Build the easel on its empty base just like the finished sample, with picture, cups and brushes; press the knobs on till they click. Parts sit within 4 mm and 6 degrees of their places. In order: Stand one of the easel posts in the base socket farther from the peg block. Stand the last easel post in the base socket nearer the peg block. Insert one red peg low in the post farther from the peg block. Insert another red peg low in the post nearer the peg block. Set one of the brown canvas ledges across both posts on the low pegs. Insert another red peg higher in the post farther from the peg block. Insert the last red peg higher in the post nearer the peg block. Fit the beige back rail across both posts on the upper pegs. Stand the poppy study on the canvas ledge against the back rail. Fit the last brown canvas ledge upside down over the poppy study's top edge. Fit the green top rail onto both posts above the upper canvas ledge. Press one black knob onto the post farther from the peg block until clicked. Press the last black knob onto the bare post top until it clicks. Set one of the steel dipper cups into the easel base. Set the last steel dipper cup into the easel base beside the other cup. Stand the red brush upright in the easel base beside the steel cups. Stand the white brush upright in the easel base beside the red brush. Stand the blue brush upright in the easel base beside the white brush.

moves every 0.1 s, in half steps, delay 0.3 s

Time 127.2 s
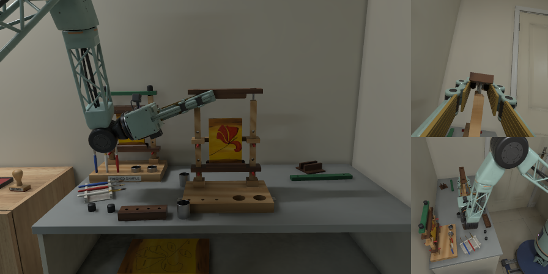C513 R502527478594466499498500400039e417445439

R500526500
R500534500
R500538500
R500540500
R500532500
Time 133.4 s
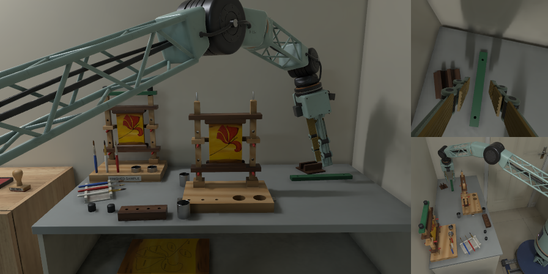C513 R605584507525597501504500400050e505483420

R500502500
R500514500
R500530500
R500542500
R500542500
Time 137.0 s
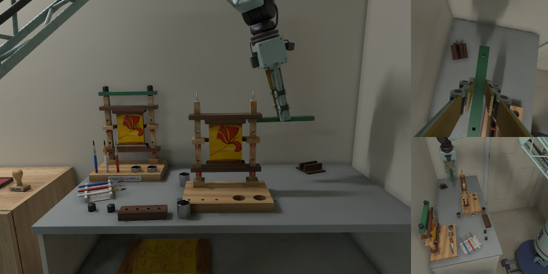C513 R559535499527596501503501400025e472429405

R424432480497502505500
R423436476497504505500
R422442472
R419448464498502502500
R418460454498502502500
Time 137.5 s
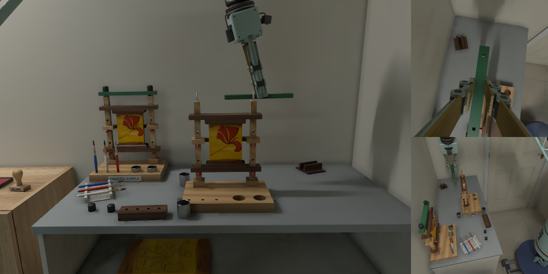C513 R541518494526597501500501400025e457413395

R423472447497504503500
R438488448497504503500
R455502454
R478516472
R494522491
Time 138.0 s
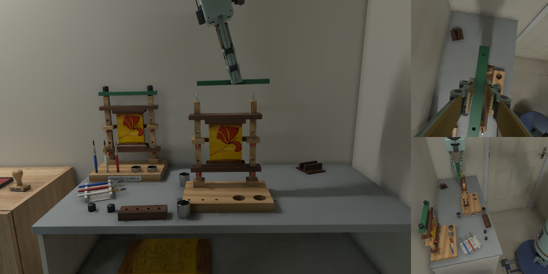C513 R520509482527596501498501400025e442399380

R502516502
hold
hold
hold
R500502500
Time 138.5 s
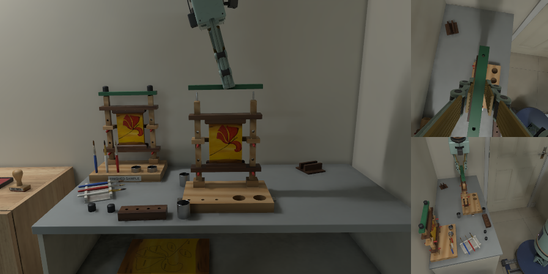C513 R517512478526597499498500400025e441398379

hold
R500504500
R500506500
R500508500
R500510500
R500510500
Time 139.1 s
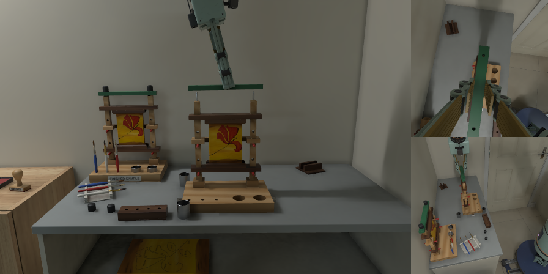C513 R517513478526597499498500400025e441398379

R500510502
R500510500
R500510500
R500510500
R500510500
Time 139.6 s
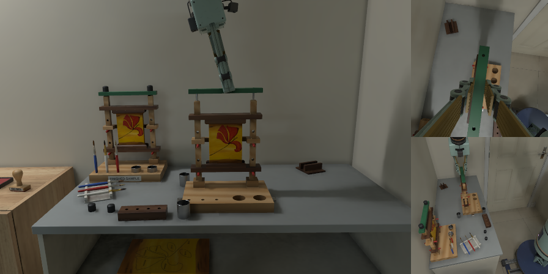C513 R517516478526597499498500400025e442399380

R500510498
R500508500
R500508500
R500510500
R500510500
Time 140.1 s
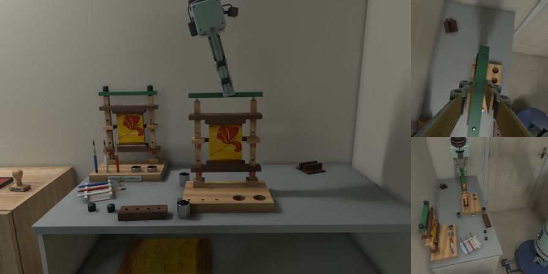C513 R517519478526597499498500400025e442399380

hold
hold
R500502500500500500511
hold
hold
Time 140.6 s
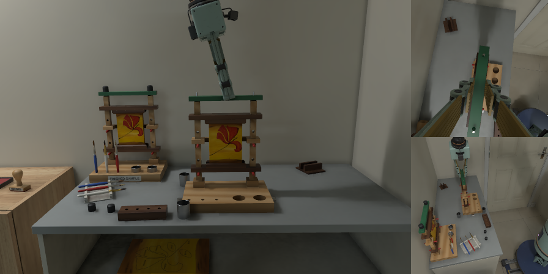C513 R517520478526597499498500400025e442399381

R500500500
hold
hold
hold
R496482499
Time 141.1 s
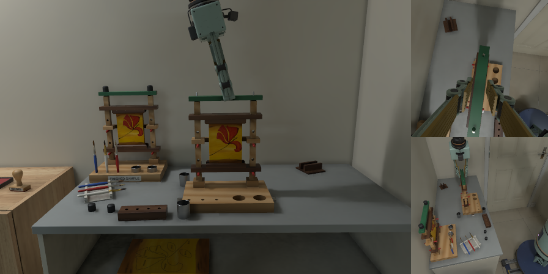C513 R517521478526597499498500400036e442399381

R487466499
R470454494503496503500
R453454492504490507500
R429462483503486512500
R407476477504482518503
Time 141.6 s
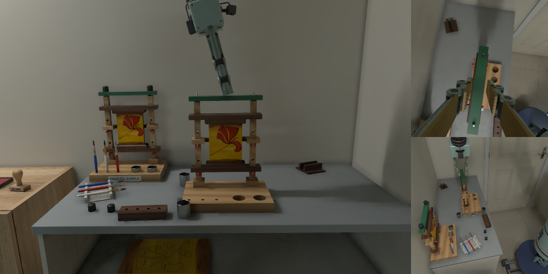C513 R513513477524597501500501400036e440397378

R398494475502482520500
R398510473502482518504
R401532476499486516500
R405544476497488515500
R411558478493490516500
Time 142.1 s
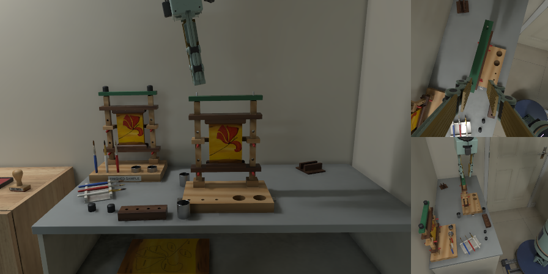C513 R490510472513599507515505401041e430389365

R418566479493492514503
R424574480494494510500
R428578481495496507500
R434582479495498505500
R438586481495500505500
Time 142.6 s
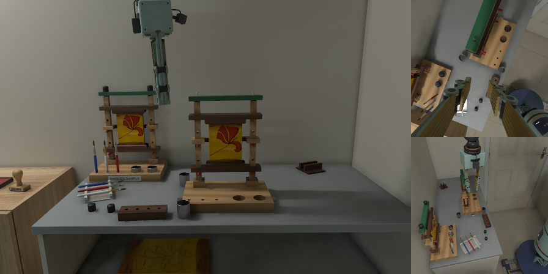C513 R464528465503600503523502403044e425388364

R441586482497500505500
R445588481499498504503
R446588479
R449590480500500502500
R451590480
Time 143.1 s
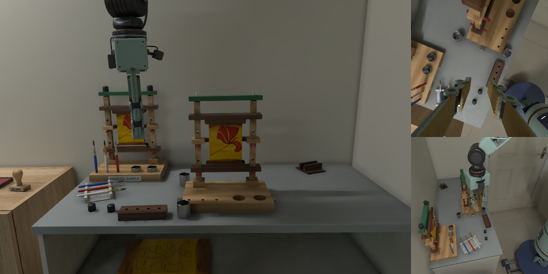C513 R450549460501600500524500403044e422391372

R453590480
R455590479
R459584480
R468564484
R479542488
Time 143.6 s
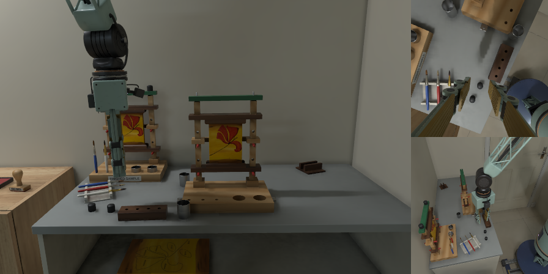C513 R436575455501600500524500403047e419396384

R490518494
R498504498
hold
hold
R500516500
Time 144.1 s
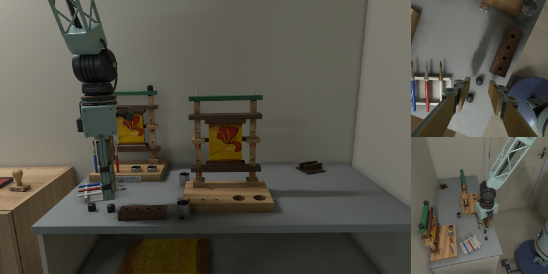C513 R431585452501600500524500403047e419400391

R500530500
R500538500
R500536500
R500534500500500500500
R500528500
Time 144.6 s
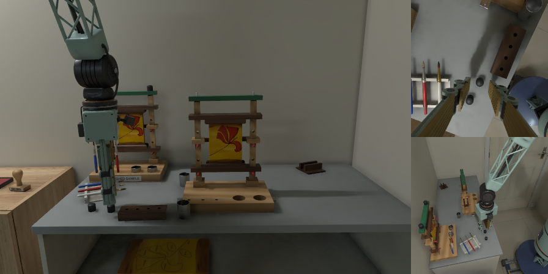C513 R431590452500600500524500403047e420403395

R500514500
hold
R500500500
R500500500500500500463
hold
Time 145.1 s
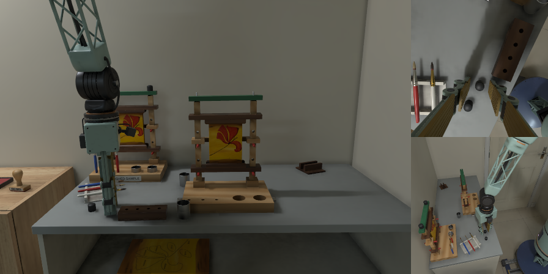C513 R431596452500600500524500403047e421406400

hold
hold
hold
hold
hold
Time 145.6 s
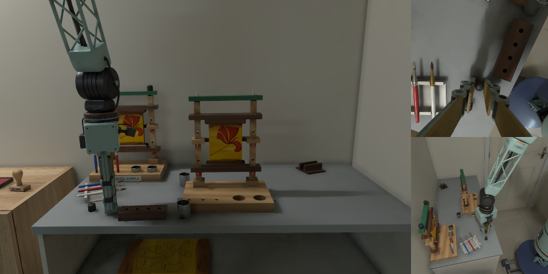C513 R431596452500600500524500403021e421406400

hold
R500482500
R504462501
R517440502
R536430505
R552422503
R562420505
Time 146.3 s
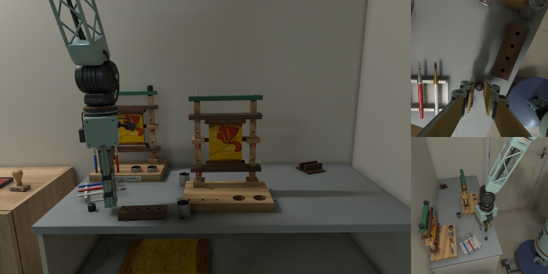C513 R433589452501600500524500403021e420402394

R566420504
R571422505
R571424505
R572424503
R572424503
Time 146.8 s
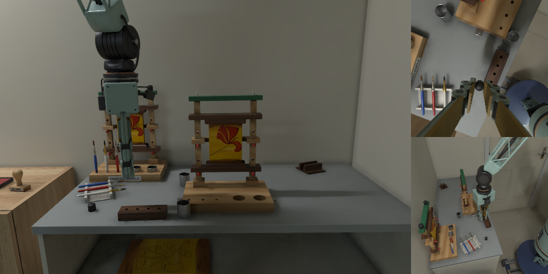C513 R449567454499600501524501403021e425394378

R575426504
R575426506
R575428506
R575430508
R578430510
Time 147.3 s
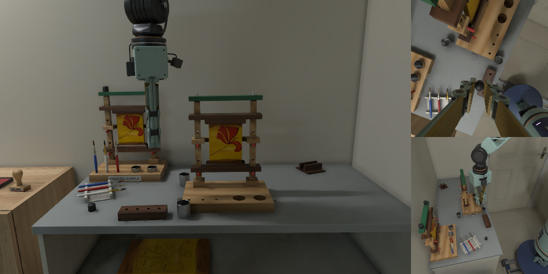C513 R469546455499600500524501403021e430390368

R580432511
R583436513
R585440516
R586444520
R588450526
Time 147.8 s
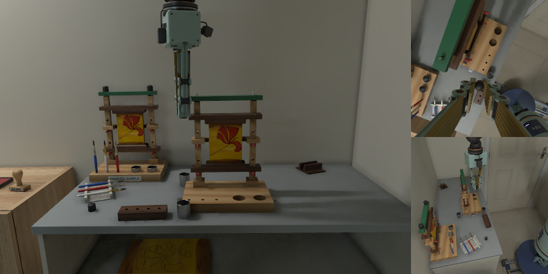C513 R490526457499600500524500403021e437391365

R590454530
R592464535
R593470541
R594480547
R591490550
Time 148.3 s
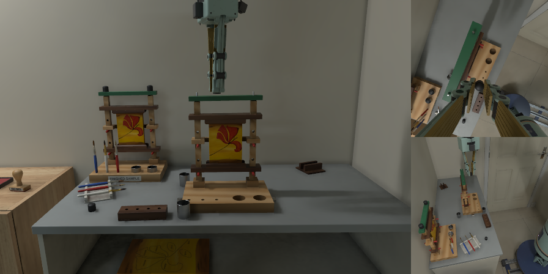C513 R514512465499600500524500403021e449397372

R578502549
R560508540
R534518523
R510524508
R498516502
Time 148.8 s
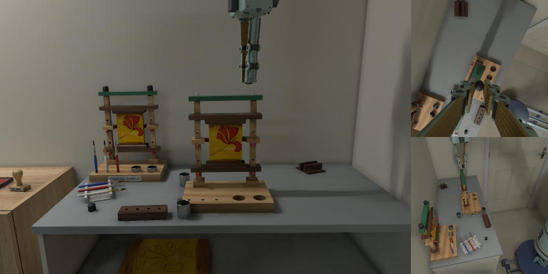C513 R537509477499600499524499403021e464410385

R498506500
hold
hold
hold
R500502500
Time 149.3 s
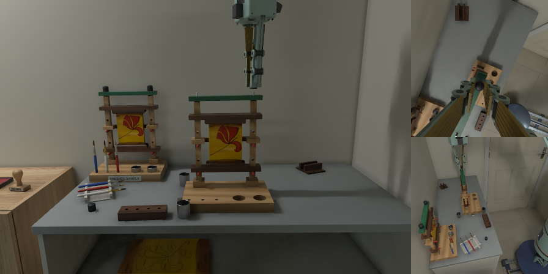C513 R537512478500600500524500403021e464410386

R500504500
R500508500
R500510500
R500510500
R500510500
R500512500
